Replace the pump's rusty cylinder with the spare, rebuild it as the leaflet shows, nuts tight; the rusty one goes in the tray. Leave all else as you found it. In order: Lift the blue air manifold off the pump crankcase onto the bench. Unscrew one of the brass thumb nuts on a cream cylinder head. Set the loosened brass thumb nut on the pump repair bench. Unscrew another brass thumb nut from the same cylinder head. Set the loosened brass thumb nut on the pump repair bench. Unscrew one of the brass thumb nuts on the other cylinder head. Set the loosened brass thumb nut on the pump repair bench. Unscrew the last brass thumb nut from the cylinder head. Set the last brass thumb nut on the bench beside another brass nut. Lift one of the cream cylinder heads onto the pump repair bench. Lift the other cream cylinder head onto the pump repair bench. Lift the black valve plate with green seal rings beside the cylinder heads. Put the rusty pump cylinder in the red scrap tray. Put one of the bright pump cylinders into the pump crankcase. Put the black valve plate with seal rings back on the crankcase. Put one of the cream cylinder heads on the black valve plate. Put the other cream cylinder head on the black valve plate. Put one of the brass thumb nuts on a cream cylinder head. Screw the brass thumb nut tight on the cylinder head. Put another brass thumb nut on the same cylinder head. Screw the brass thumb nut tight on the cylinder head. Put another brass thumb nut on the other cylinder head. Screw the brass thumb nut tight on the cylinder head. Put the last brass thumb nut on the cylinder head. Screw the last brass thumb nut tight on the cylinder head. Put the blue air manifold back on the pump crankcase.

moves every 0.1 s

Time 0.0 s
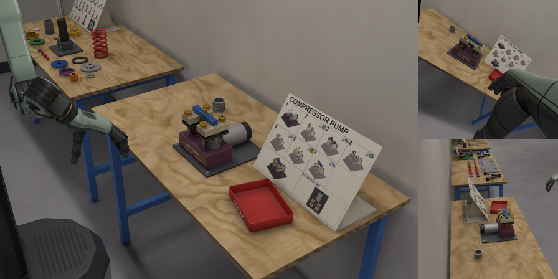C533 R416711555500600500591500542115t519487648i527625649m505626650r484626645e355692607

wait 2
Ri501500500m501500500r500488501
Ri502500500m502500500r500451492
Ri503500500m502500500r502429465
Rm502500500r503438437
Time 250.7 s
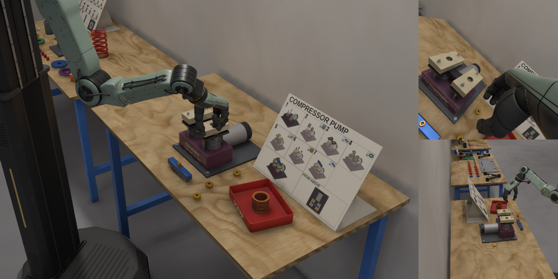C533 R497726611500600500571500570044t519525649i530588650m508587650r486549580e404691622

R498516481500495500500t500499500i500498500m500499500
R498520483499495500500t501505499i500498499m500496499r500500499
R499522486499496500500t500501500m500499500r500499500
R500523489500496500500t500502500m500499500r500499500
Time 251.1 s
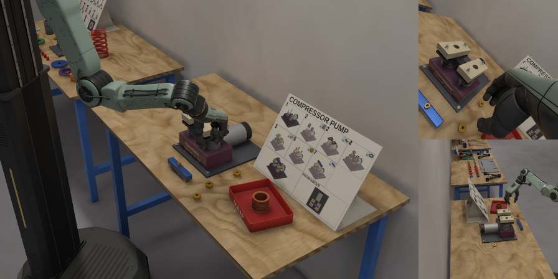C533 R496735604500600500566500575039t520527649i530585650m508585650r486548580e405690619

R499524491500495500500t500508499i500496500m500496499r500500498
R499525494499495500500t500501500i500500501m501500500r500501500
R500526496499496500500m500501500
R500526498500496500500i500501500
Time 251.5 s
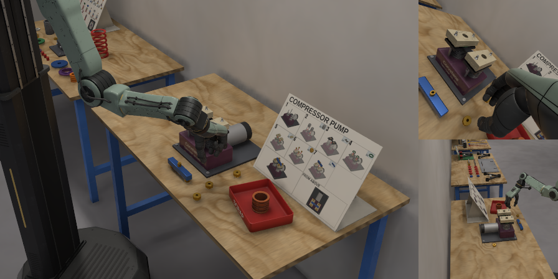C533 R496747601500600500561500579037t519529649i530585650m508584650r486549579e407690617

R500525499500495499500
R500525500499495499500
R499526500499495500500
R499526500500495500500
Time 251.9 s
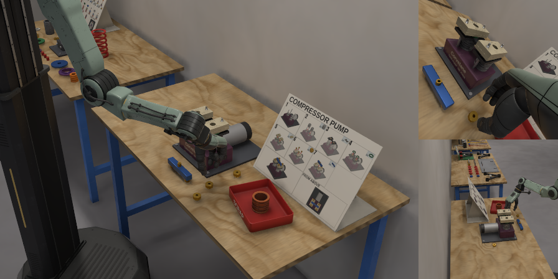C533 R496758601500600500554500584038t519528649i530584650m508585650r486549580e409688615

R500525500500496500500
R501521500500497499500
R500517500
R500509500
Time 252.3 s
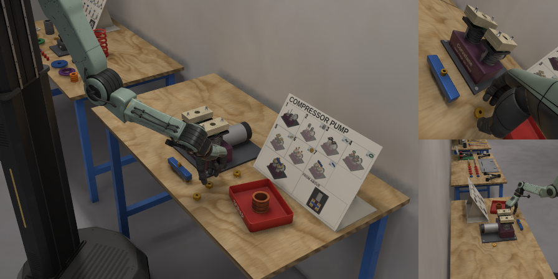C533 R496767601500600500551500586038t519528649i530584650m508585650r486549580e413687613

R500503500
hold
hold
R500503501
R500507502
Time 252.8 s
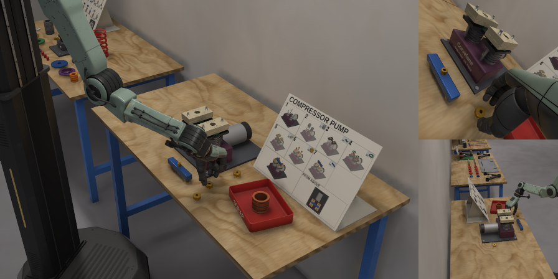C533 R496768601500600500551500586038t519528649i530584650m508585650r486549580e413687613

R501509501
R501510500t500502500i500499500m500499500
R500512500t500506500i500495500m500495500
R499513500t500509500i500492500m500492500
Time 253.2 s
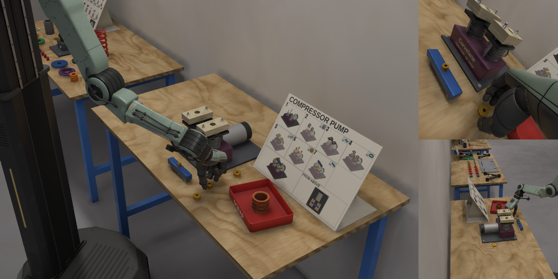C533 R496773602500600500551500586035t519529649i530583650m508584650r486549580e415686612

Rt500511500i500490500m500489500
R500502500t500502500i500499500m500499500
Rt501507498i500497499m500498499r500500498
Rt501514496i499495498m500496498r500500496
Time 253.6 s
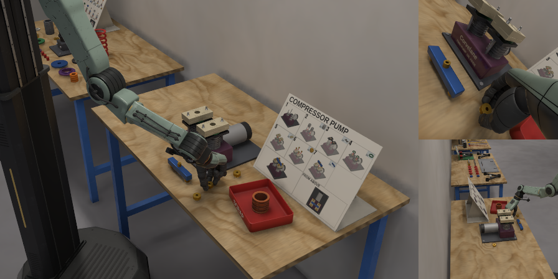C533 R496774602500600500551500586022t519536649i531577650m508578650r486549579e415685612

R500499500t502518494i499491497m500492497
R501492500500498501500r500500496
R501483500500497500500i499490497m500491497r500500497
R501471500500496500500r500500497
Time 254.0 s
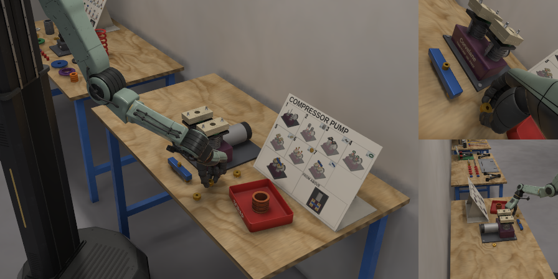C533 R496771602500600500549500587018t520539648i531576649m508577649r486549574e415686612

R499461501500494500500r500501497
R499453501500493500500m499492497r500501497
R498451502500493501500
R498450507500492501500i498491498r500501497
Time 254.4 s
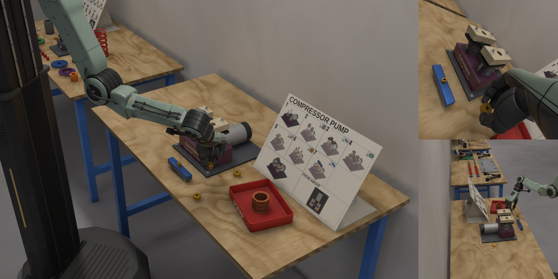C533 R496751602501600499540500591018t520539648i531576649m508576649r486550571e413687614

R496451513501492501500
R492457522501492501500
R489463531500492501500r500501498
R486472540500492501500
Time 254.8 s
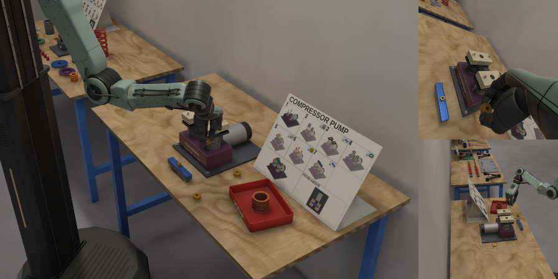C533 R493732611501600499529500596018t520539648i531576650m508576649r486551568e412688617

R484482545501493501500
R483491547501493501500
R483496549501492501500
R483499549501492501500
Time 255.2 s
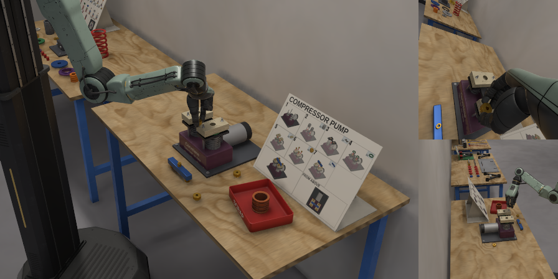C533 R486727632501600499518501598018t520539648i531576650m508576649r486552567e406691625

R482500548501492501500
R483500547501493500500
R485501543501493500500
R489503530501495501500
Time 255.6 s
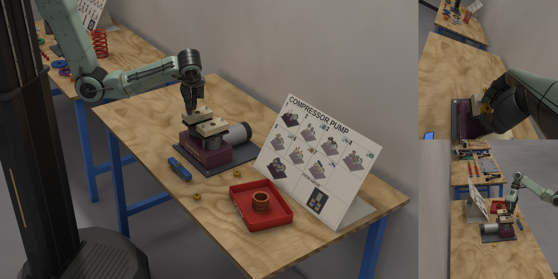C533 R479727652500600499507501600018t520539648i531576650m508576649r486552567e400693632

R494504516501497500500t500515496
R498503506
hold
R500500501501500501500
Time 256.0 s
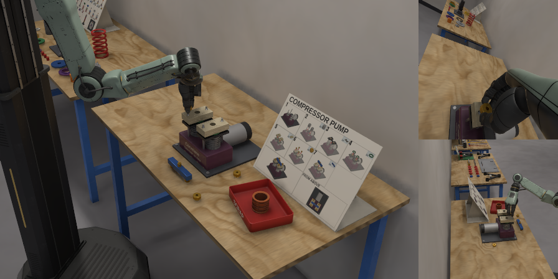C533 R477728656501600499504501600018t519538648i531575650m508576649r486552567e398693633

hold
hold
hold
R500502499
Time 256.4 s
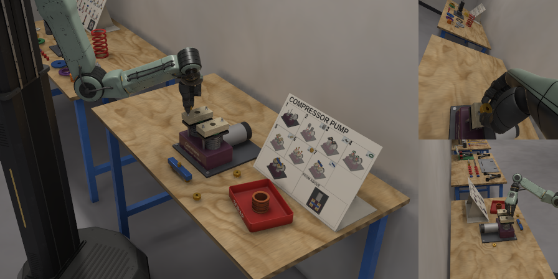C533 R477728657500600500504500600018t519538648i531575650m508576649r486552567e399693633

R499504499
R499506500
R500507500
R500507500
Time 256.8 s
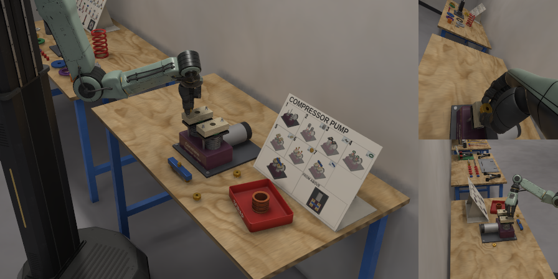C533 R477731656500600500504500600018t519538648i531575650m508576649r486552567e398694633

R500506500500502499500
R500503500500513499500
R500501500500527500500t502517495
R500502500500537500500
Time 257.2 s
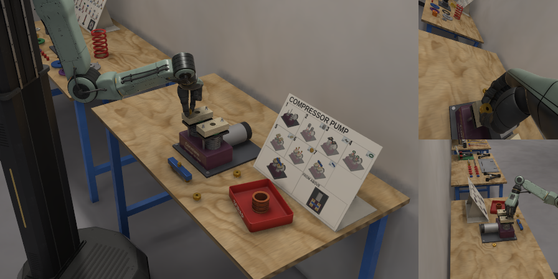C533 R477732656500600500524500597018t519538648i531575650m508575649r486552567e392695633

R500502500500541500500
R500501500500540499500
R501501500499537499500
R501501500500534499500
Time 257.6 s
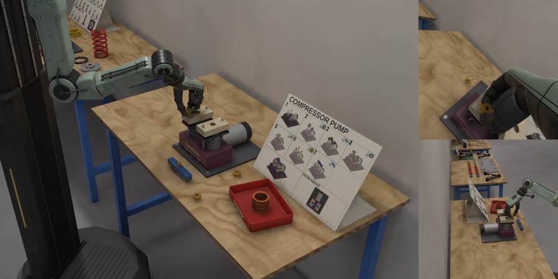C533 R477732657499600500574500567018t519538648i531575650m508575649r486552567e375696634

R501501500500532499500
R501502499500530500500
R501501499500529500500
R501501499499529499500
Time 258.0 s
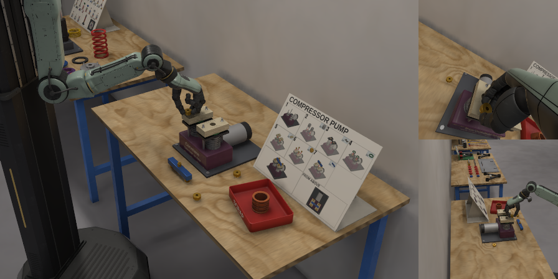C533 R477732657499600501596500527018t519538648i531575650m508575649r486552567e367696633

R501501499499528499500
R501501499500528500500
R501501499500529500500
R501501499499529500500
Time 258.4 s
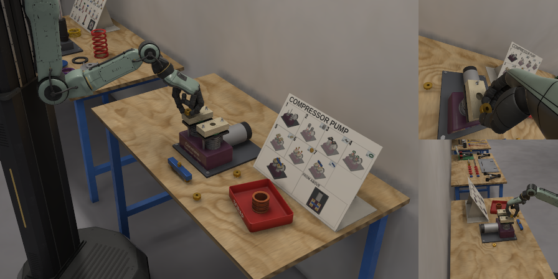C533 R477732657500600501599500484018t519538648i531575650m508575649r486552567e367696632

R501501499499530500500
R501501498499532500500
R501502498500535500500
R501501498500536501500
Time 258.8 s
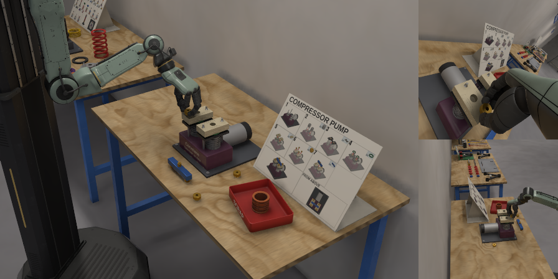C533 R477732657501600501580500440018t520538648i531575650m508574649r486552567e375696634

R501501498499535501500
R501501498499530501500
R501501498499518501500
hold
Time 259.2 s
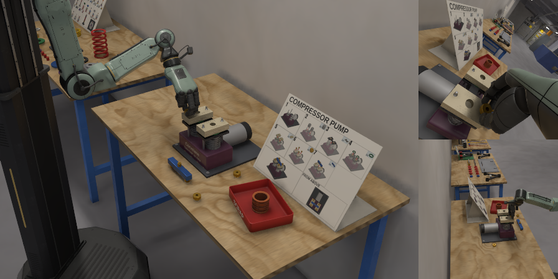C533 R477732657501600500549500413018t519537648i530574649m508574649r486552567e385695640

hold
Rt502517495m500495498
R500501498500502500500t501508498i499497499m500498499
R500501498500501500500t499500500i500501500m500500501
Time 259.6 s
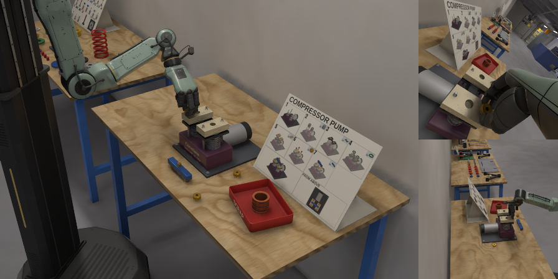C533 R477732657501600500548500412018t519537648i530574650m508574649r486552567e386695640

R500501498500488501500t500499500m500501500
R500501498500475501500i500501500
R499501498500467500500t500500499i500501500m500501500
R499500499500463499500t499500500i500502500m500502500
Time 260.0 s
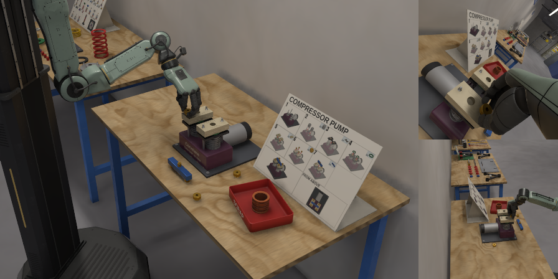C533 R477733657499600500573501431023t520534649i530576650m508575649r486552567e379696636

R499499499500464499500t499496499i500505500m500506500r500499501
R500499499501467499500t499495500i500506500m500506500r500498506
R500500500501469499500t500496500i500505500
R500500500500470499500r500499506
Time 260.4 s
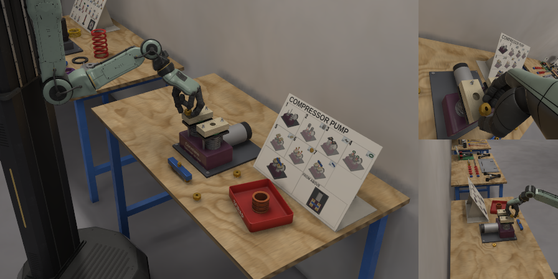C533 R477732656499600500597501476033t518530648i531582650m508581649r486550572e368696632

R500499500500471499500t501500500m501501500r500499507
R500499500501472499500m501501501r500499506
R500499500501472500500
R500499500500472500500r500500502
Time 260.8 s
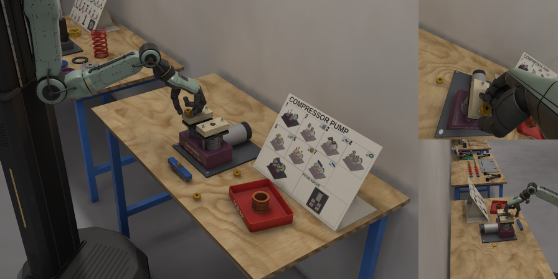C533 R477732657500600500598500519034t519530648i531583650m509583650r486548579e366696633

R500500500500472500500
R500500499501472500500
R500499499501470500500
R500500500500467500500
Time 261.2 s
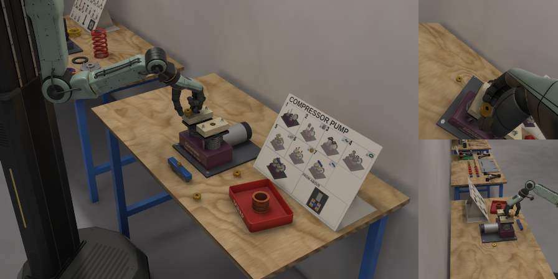C533 R477732656500600500580500560034t519530648i531583650m509583650r486549580e372696634

R501500500500465500500
R501500500500462501500
R500499500500460501500t500501500m500498500
R500499499500462501500t500504500i500496500m500495500
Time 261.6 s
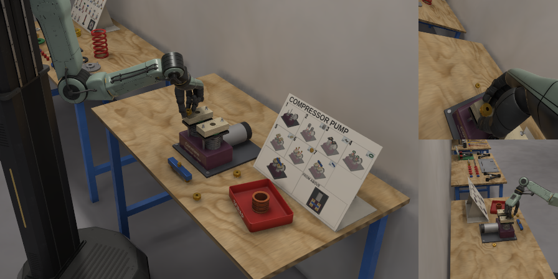C533 R477732657501600500535499594034t519530648i531583650m509582650r486549580e387695633

R500499499499467501500t500508500i500493500m500494499
R500500500499479501500t500510500i500490500m500494499
R500500500t500503500i500496500m500495500
R500500500500509501500t500498500m499500500
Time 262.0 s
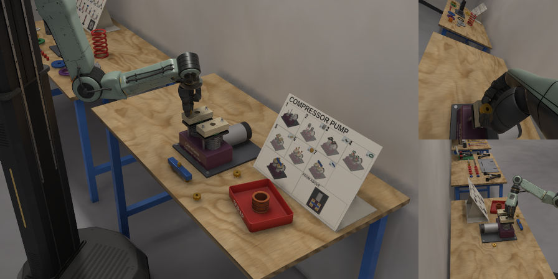C533 R477732656501600500503500600021t519536649i531576650m509577650r486549580e397694633

R499500500500524501500t501505498i499498499m499498499r500500499
R499500499500536500500t501513496i499495498m499495497r500500496
R500500500500542500500t502519494i499491497m500491496
R500500500500541500500t501516495r500500496
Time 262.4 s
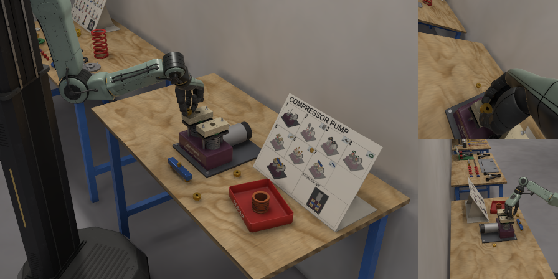C533 R477732656499600500550501587019t520538648i531575649m508576649r486549576e384696634

R500500500500537499500r500500497
R500499500500534499500r500500497
R500499500499532499500r500501497
R500499499499530499500r500501497
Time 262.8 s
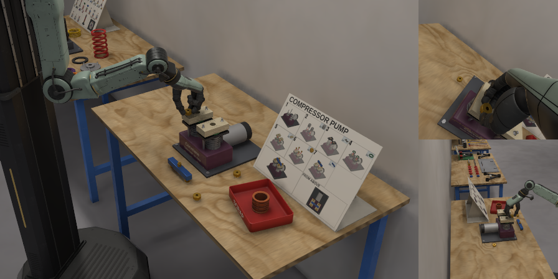C533 R477732657499600500587501549018t520538648i531575649m508576649r487549573e370696634

R500499499500529499500
R501499499500529499500t501515496r500501497
R500499499499528499500
R500499499499528500500
